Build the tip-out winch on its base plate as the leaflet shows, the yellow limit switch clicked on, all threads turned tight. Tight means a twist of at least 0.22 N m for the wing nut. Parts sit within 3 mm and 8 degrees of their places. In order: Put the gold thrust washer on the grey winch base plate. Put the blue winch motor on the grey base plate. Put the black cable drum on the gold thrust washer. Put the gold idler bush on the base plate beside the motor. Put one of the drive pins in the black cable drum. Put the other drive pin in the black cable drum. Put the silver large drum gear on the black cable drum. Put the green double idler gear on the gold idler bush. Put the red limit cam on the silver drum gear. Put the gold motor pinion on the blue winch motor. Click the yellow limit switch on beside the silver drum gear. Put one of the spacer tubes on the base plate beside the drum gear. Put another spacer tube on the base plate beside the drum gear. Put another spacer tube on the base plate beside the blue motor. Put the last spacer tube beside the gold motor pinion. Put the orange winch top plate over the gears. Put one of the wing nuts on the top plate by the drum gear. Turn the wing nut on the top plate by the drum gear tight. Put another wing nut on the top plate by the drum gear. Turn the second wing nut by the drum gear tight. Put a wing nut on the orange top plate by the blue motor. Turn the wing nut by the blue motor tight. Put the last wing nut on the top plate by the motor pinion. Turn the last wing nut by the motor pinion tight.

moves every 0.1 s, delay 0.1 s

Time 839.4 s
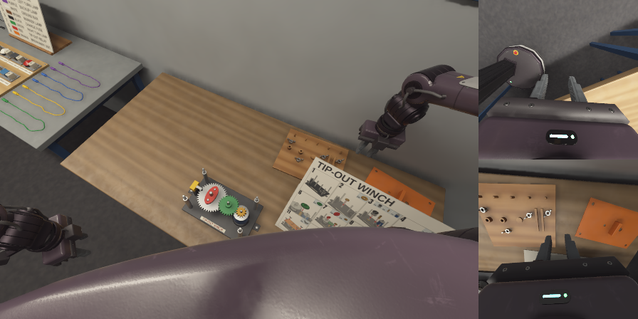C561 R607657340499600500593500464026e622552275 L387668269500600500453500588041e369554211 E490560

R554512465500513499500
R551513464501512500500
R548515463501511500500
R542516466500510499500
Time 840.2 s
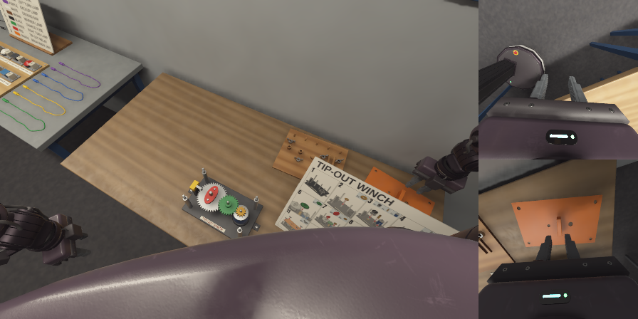C560 R649672312499600500576500435026e627554258 L387668269500600500453500588041e369554212 E490560

R500504499
R499501499
hold
hold
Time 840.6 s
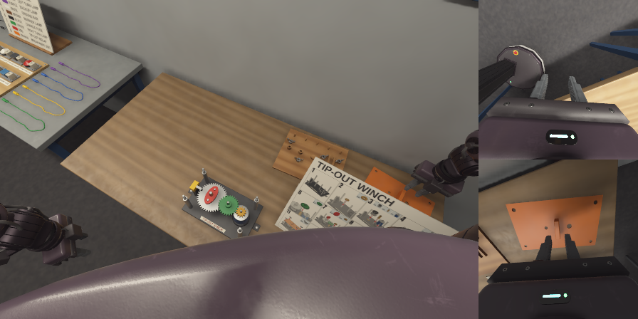C561 R650675311500600500576500435026e627554260 L387668269500600500453500588041e369554212 E490560

R500500499
hold
hold
hold
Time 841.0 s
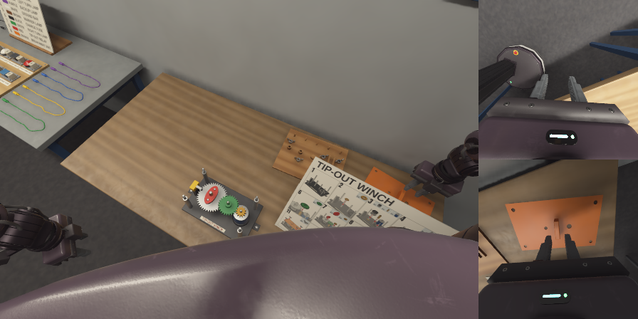C561 R650675311500600500576500435026e627555260 L387668269500600500453500588041e369554212 E490560

hold
R498498498
hold
hold
R499499499
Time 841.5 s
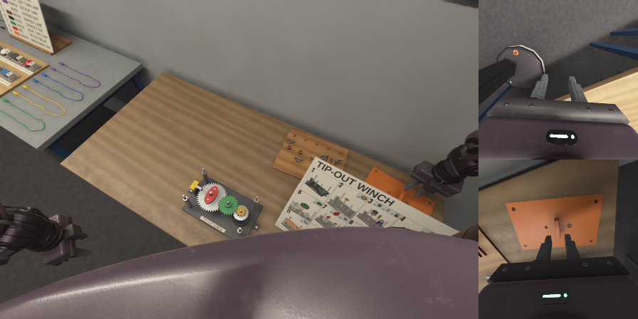C561 R649675311500600500576500435026e627554260 L387668269500600500453500588041e369554212 E490560

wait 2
R500509500
R500520501
R499527501
R499529500e492517518
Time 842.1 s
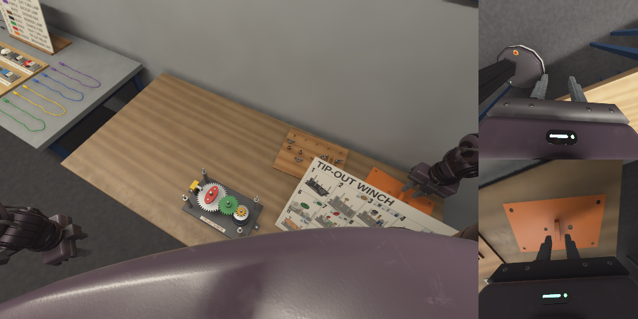C560 R649679312500600500576500435026e626556264 L387668269500600500453500588041e369554212 E490560

R499524499e493516514
R500516498
R500507500
hold
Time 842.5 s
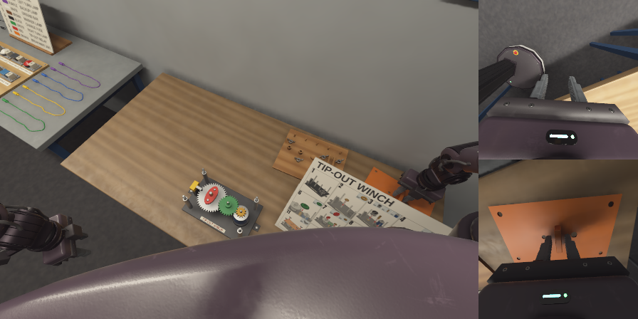C561 R649690312499600500576500435026e623562270 L387668269500600500453500588041e369554212 E490560

hold
R499498499500500499474
R499499499
hold
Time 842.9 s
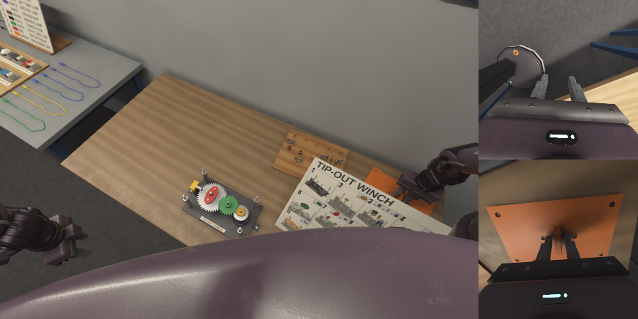C561 R649691312500600500576500435026e623562270 L387669269500600500453500588041e369554212 E490560

hold
hold
hold
hold
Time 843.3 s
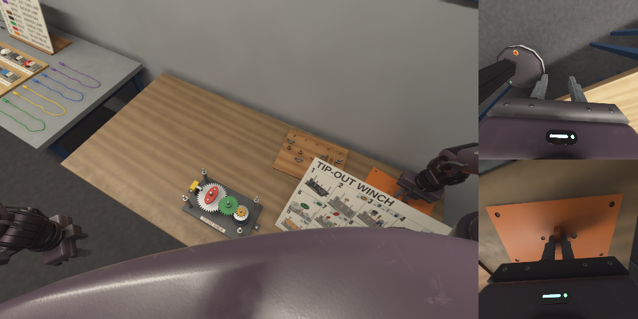C561 R649691312500600500576500435011e623562270 L387668269500600500453500588041e369554212 E490560

hold
R497486501
R493473504
R484462512
R472455520
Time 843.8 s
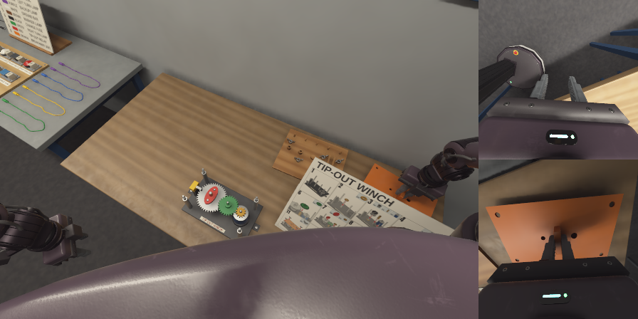C561 R647684313501600500576499435011e624559267 L387668269500600500453500588041e369554212 E490560

R462457527
R455464529500499501500
R451470530500498501500
R449474530500496500500
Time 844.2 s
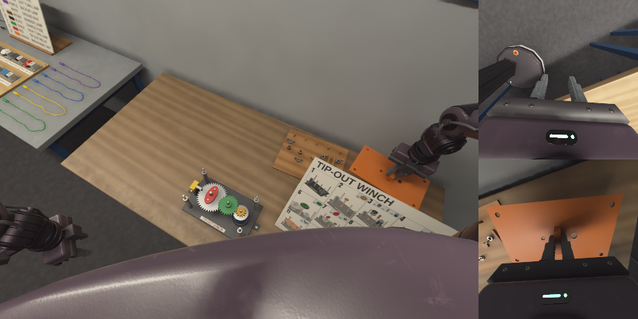C561 R630667325500600500576500435011e626555264 L387668269500600500453500588041e369554212 E490560

R447477528500494500500
R445479525501493500500e490498527
R443481522501491500500
R441483519500488500500
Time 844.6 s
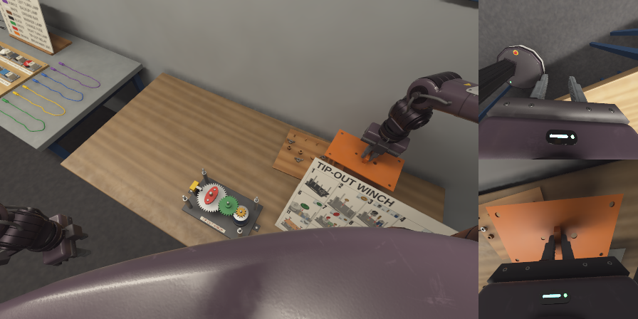C561 R607658338501600500582499443011e623554272 L387669269500600500453500588041e369554211 E490560

R440486514500485501500
R439487512500482501500
R439488508500478500500e478497531
R438489503500475500500e476496530
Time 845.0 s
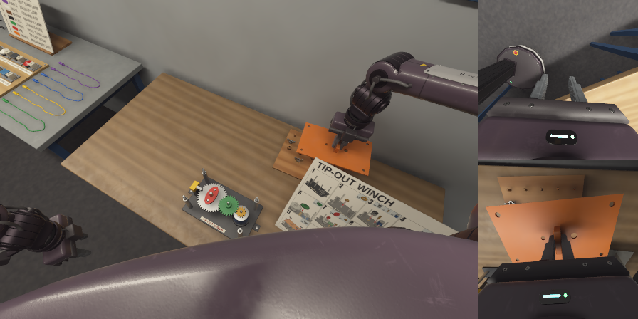C561 R581653344500600500594500465011e616554284 L387669268500600500453500588041e369554211 E490560

R438490498500471501500e475496528
R438491493500467501500e473497527
R440493489500463500500e470497527
R441495485500460500500e469498524
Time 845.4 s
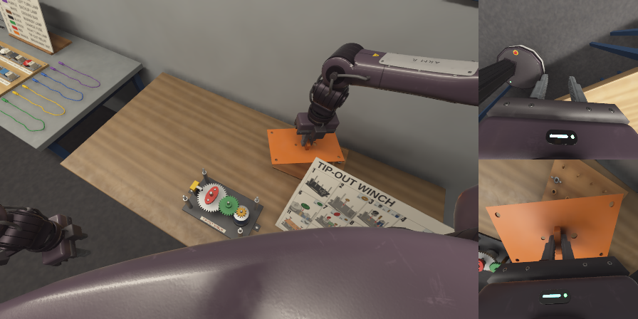C561 R553649344500600500599500512011e606552297 L387668268500600500453500588041e370554211 E490560

R444496482500458501500e468498524
R448497479500457501500e469498520
R452498477500457500500e467497519
R455498476500458500500e466497518
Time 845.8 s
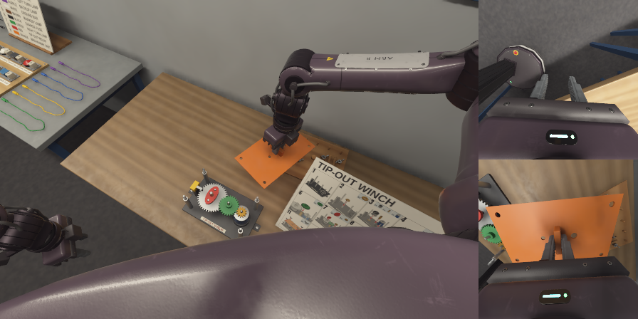C561 R529648336500600500571500570011e593551306 L388668268500600500453500588041e370554211 E490560

R458498475500457501500e468495514
R461500474500457501500
R464501473500457500500
R465501472500457500500
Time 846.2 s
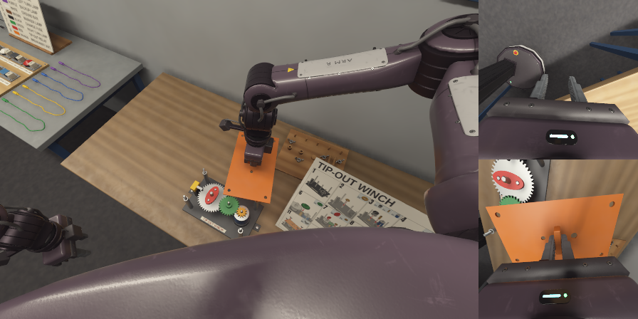C561 R510649325500600500513500599011e579550313 L388669268500600500453500588041e370554211 E490560

R466502472500457501500e465495507
R468503472500457501500
R471503473500459500500
R474504474500461500500
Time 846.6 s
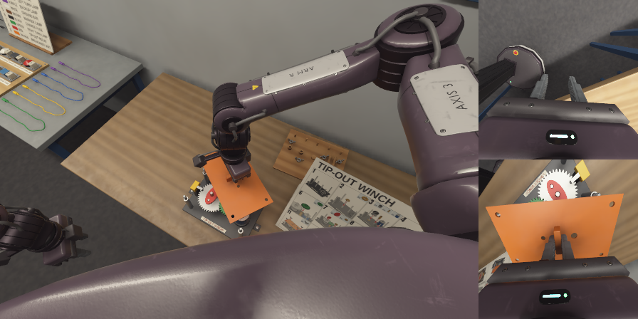C561 R495651313500600500449500586011e563549316 L388669268500600500453500588041e370554211 E490560

R478506477500467500500
R483507482500474500500
R491508488500484501500
R497509494500492501500
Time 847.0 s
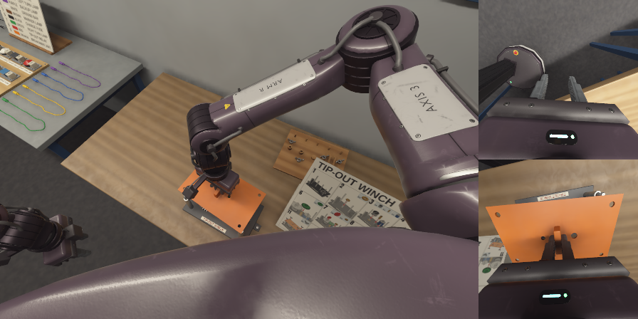C561 R487654305501600500417501556011e550549317 L388669269500600500453500588041e371554211 E490560

R500508497
R501504499e495500500
R501500499500500500500
hold
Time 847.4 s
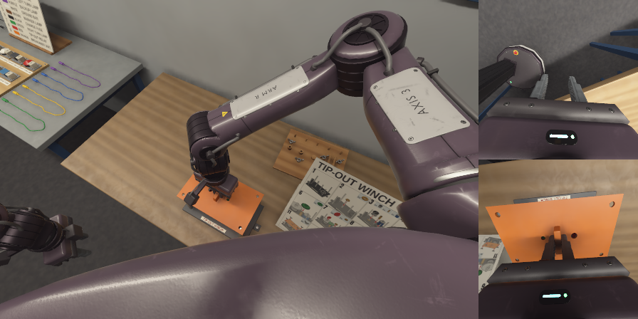C561 R485658304500600500413500550011e548551316 L388669269500600500453500588041e370554211 E490560

R501499499
hold
hold
hold
hold
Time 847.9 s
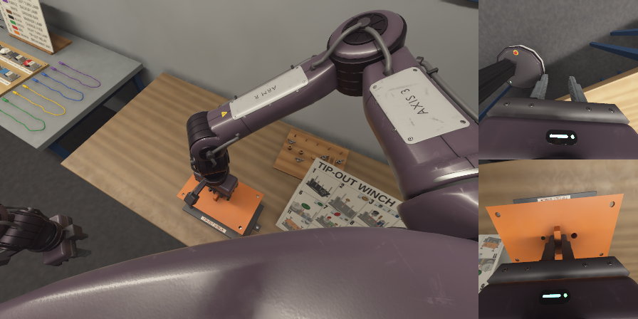C561 R485658304500600500413500550011e548551316 L388669269500600500453500588041e370554211 E490560

hold
R502498499
R503498499
hold
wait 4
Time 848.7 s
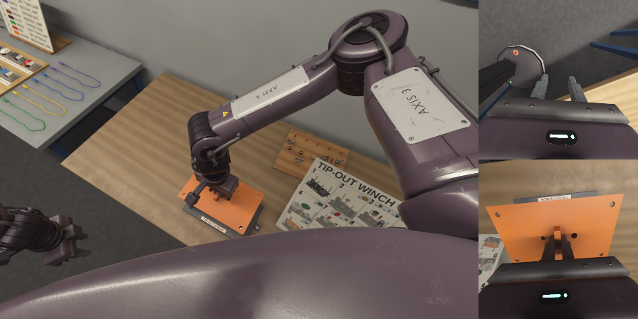C561 R486658304500600500413500550011e548551316 L388669269500600500453500588041e370554211 E490560

hold
R501498498
R501499497
R501499496500499500500
R501500497
R501501499
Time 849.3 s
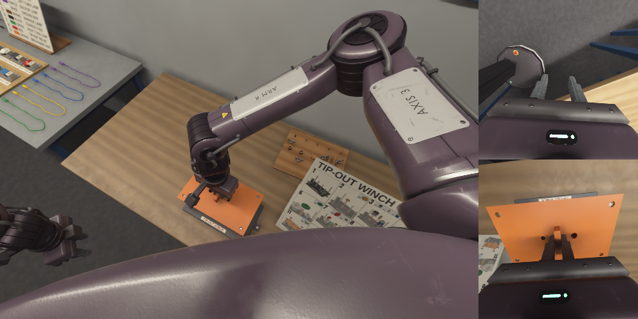C561 R486658303500600500413500549011e548551316 L388669269500600500453500588041e370554211 E490560

R501502500
R502503499
R502503499
R501503499
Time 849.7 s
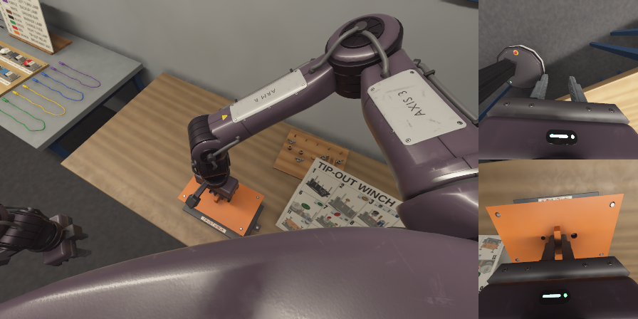C561 R486660303500600500413500549011e548552316 L388669269500600500453500588041e370554211 E490560

R501503499
R501504499
R501504499
R502503499
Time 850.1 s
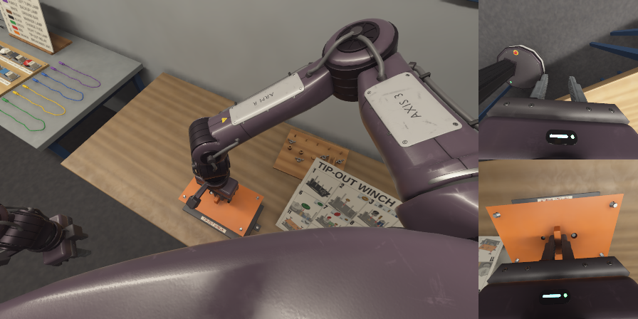C561 R486662303500600500413500549011e547553316 L388669269500600500453500588041e370554211 E490560

R502503499
R501503499
R501503499
R501502499
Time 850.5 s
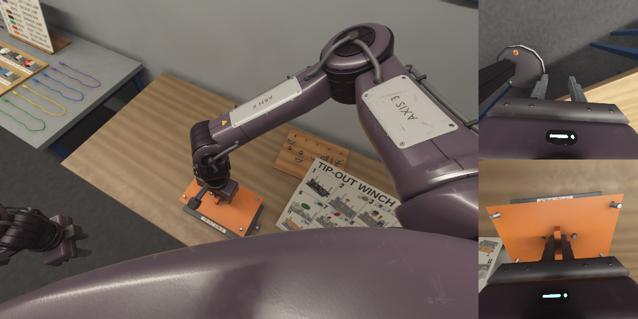C561 R486665303500600500413500549011e547555316 L388669269500600500453500588041e370554211 E490560

hold
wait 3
R501500499500500500510
R501500499500500500507
hold
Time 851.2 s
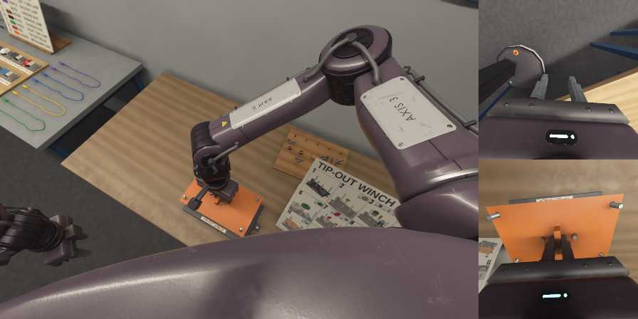C561 R486665303500600500413500549011e547556316 L388669269500600500453500588041e370554211 E490560

hold
R502499499
hold
hold
hold
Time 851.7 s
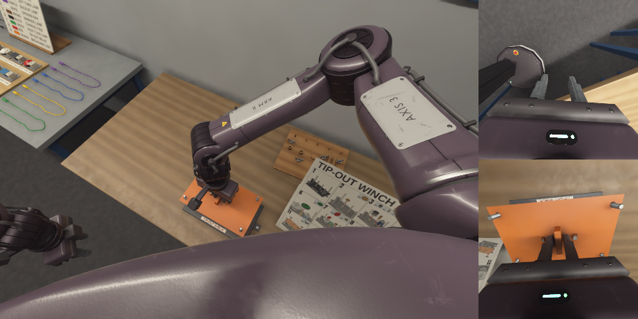C561 R486665303500600500413500549021e547556316 L388669269500600500453500588041e370554212 E490560

hold
hold
hold
R501487499
R502475500
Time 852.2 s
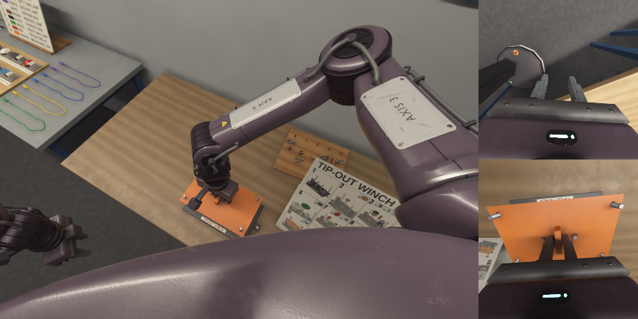C561 R486665303500600500413500549018e547556316 L388669269500600500453500588041e370554211 E490560

R505472503500501500500
R510476508500503500500
R522484520500507500500e523485501
R535492531500510500500
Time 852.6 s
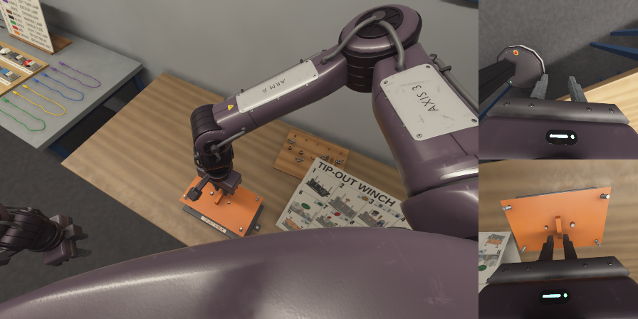C561 R489654307500600500415500552018e552549317 L388669269500600500453500588041e371554212 E490560

R544498537500513500500
R548501538500514500503
R550502536500514500500
R551504533500515500504
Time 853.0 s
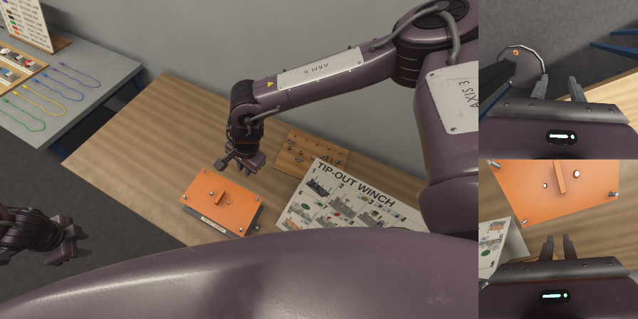C561 R505653321500600500425500566018e569546315 L388669269500600500453500588041e370554212 E490560

R553506531500515500500e535500489
R555507529500514499500e532499488
R555506526501514500500e529502487
R557507523501515500500e531502485
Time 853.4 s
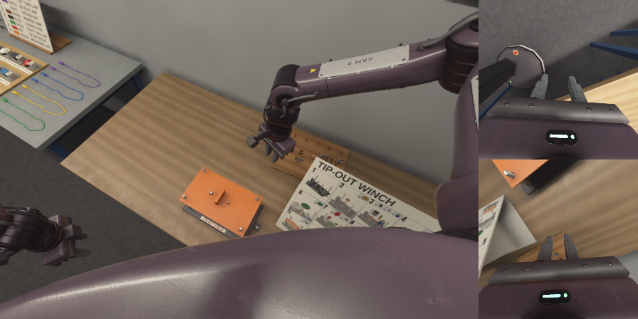C561 R531655336500600500444501583022e585545310 L388668269500600500453500588041e370554211 E490560

R559509521500515500500
R559510518500515500503e528512483
R559510514500515500500
R560510511500515500500
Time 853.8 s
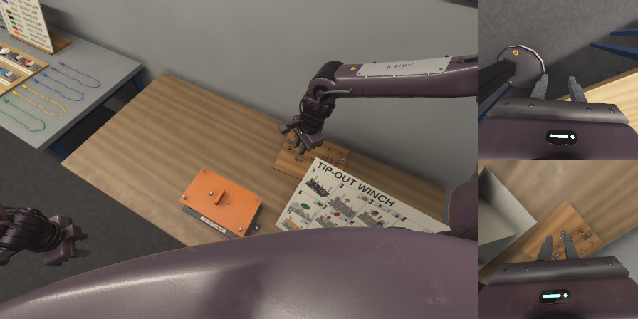C561 R556660345500600500464500593022e599548303 L387668268500600500453500588041e370554211 E490560

R561510509501514500500
R560512506501514499500
R559513504500514499500
R557514502500513500500
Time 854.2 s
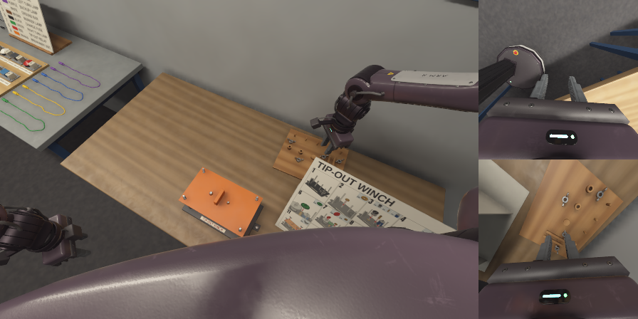C561 R582665349500600500485500599025e608552295 L387668269500600500453500588041e370554211 E490560

R550514499501511500500
R539514498501508500500
R524513498500505500500
R511512498500503499500
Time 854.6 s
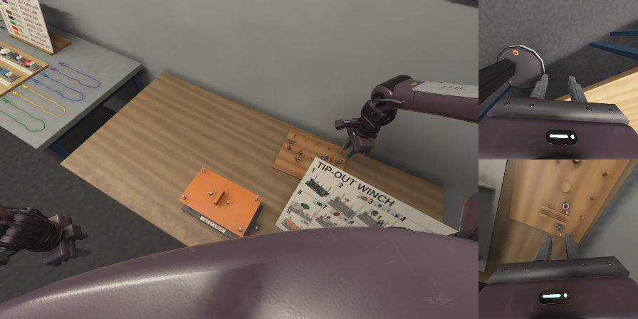C561 R602672349500600500500500600025e612555290 L387668269500600500453500588041e369554211 E490560

R503509499
R500505499
hold
R500500499
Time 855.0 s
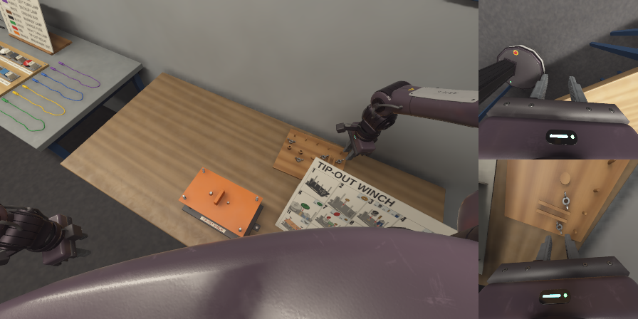C561 R604675349501600500502500600025e611558291 L387668269500600500453500588041e370554211 E490560

hold
hold
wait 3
R499499499
hold
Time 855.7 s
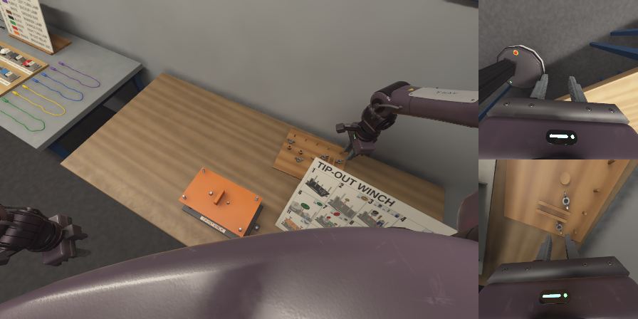C561 R604676349501600500502500600025e611558291 L387668269500600500453500588041e370554211 E490560

hold
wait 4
R499501499500512501505
R499504500500524501520
R500507499500532500500
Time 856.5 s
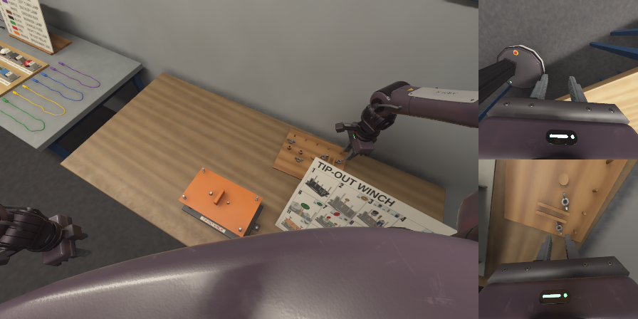C561 R603676349500600500509500600025e611558291 L387668269500600500453500588041e370554211 E490560

R499508500500537500526
R499509500500539500500
R499511500500539500500
R499514500501536500500
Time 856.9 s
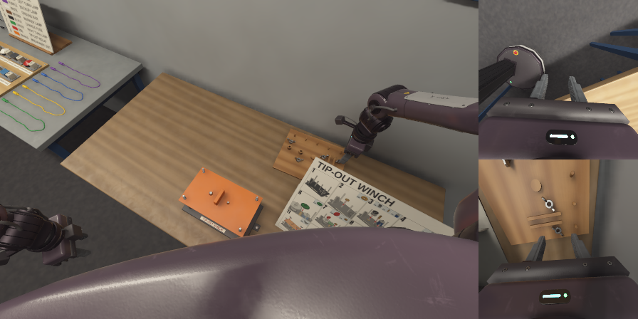C561 R603679349500600500553500585052e610563291 L387668269500600500453500588041e370554211 E490560

R498516500501530500500
R499515499500518500500
R500513499500506500460
R500507499500501500460
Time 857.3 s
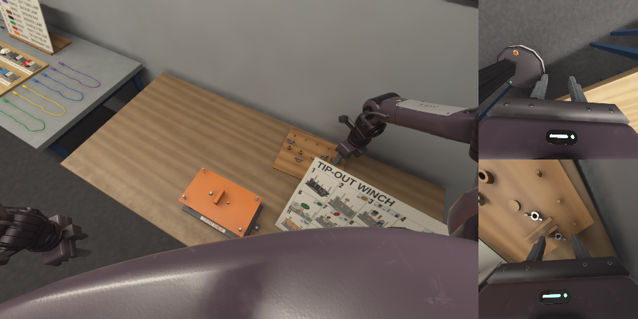C561 R603686350500600500588500548051e607569292 L387668269500600500453500588041e370554211 E490560

R500502499500500500460
hold
hold
R500499499500500500460
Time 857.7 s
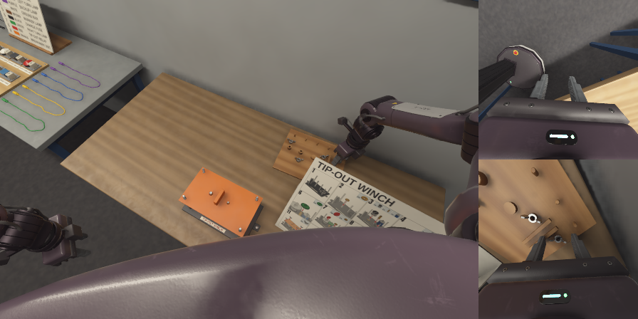C561 R602689350500600500588500547051e606570292 L387668269500600500453500588041e370554211 E490560

R500499499500500500490
R500499499500500500490
R500499499500500500490
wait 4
R500488498
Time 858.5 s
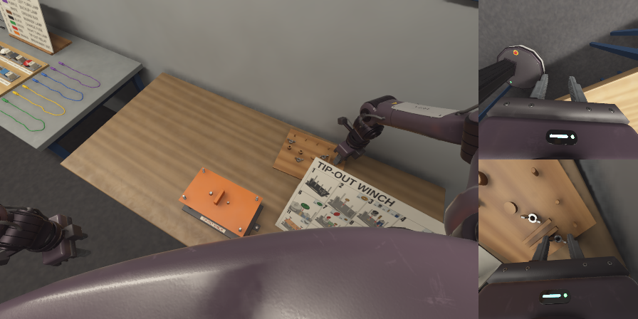C561 R602689350500600500588500547036e606570293 L387668269500600500453500588041e370554211 E490560

R498476498501498500500e509484497
R489473497500491500500
R477475496500482500500
R462476494500471500500
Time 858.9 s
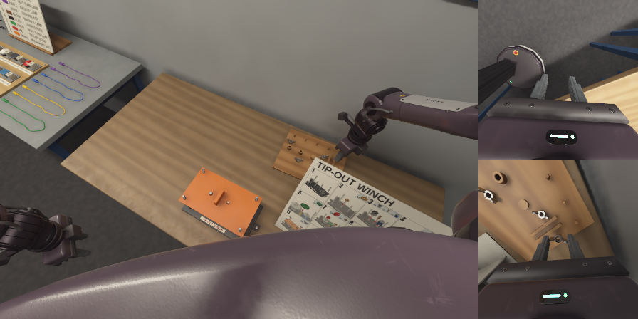C561 R599680349500600500583500556036e609565291 L387668269500600500453500588041e369554211 E490560

R451477492500462500500
R444479490500458500500
R442480488500456500500
R443481487500455500500e485489517
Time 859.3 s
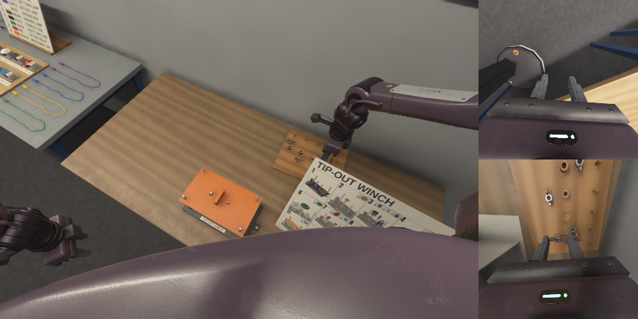C561 R577670346500600501539499592036e610560292 L387669269500600500453500588041e370554211 E490560

R443483487499455500500
R443484486499455500500
R443486485500455500500
R444486484500456500500
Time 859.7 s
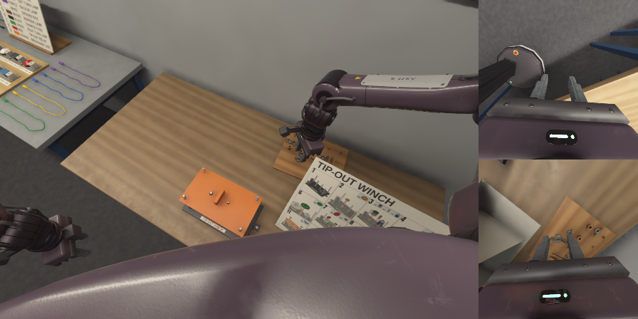C561 R552663341500600500470500595036e603555299 L387668269500600500453500588041e370554211 E490560

R445486483500456500500e468490521
R445487482500455501500e463488522
R445488482500455501500
R446489480500456500500
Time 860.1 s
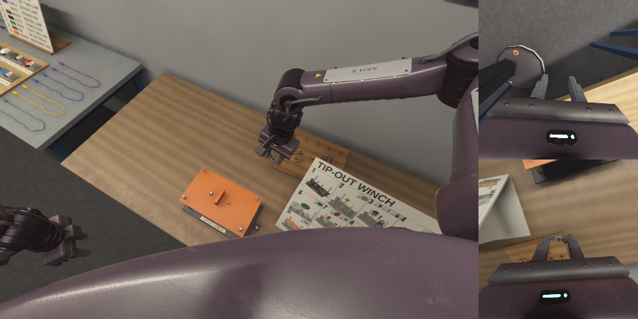C561 R527657333500600500416500555036e589551309 L388668268500600500453500588041e370554211 E490560

R446489480500456500500
R446490479500455500500
R447491478500455501500
R447492476500456501500e449489505
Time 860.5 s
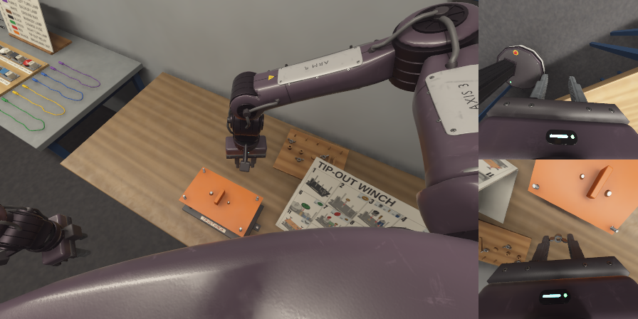C561 R502653325500600500401500489036e570548315 L388668269500600500453500588041e370554211 E490560

R447493476500456501500
R448494475501455500500
R449496474500456500500
R452497475500458501500
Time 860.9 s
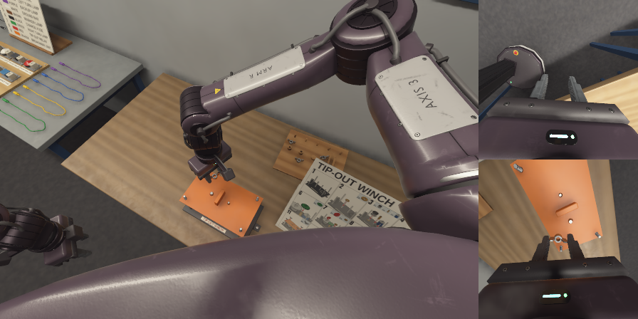C561 R479651314500600500430500428036e546545316 L388669268500600500453500588041e370554212 E490560

R457500477500462501500
R465504480500469501500
R473508484500476501500
R485512490500485500500
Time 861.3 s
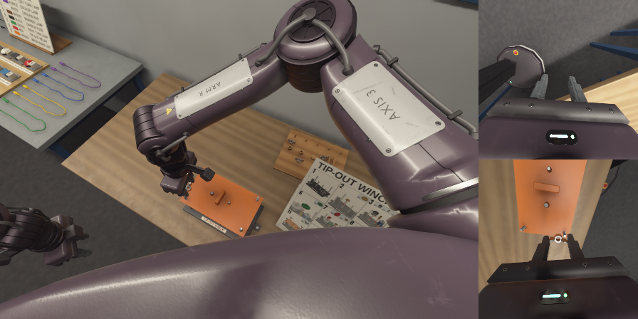C561 R461652306500600500476500403036e527544311 L388669269500600500453500588041e371554212 E490560

R494513495501493500500
R499509498e496511499
R501505499e501512502
R502502500
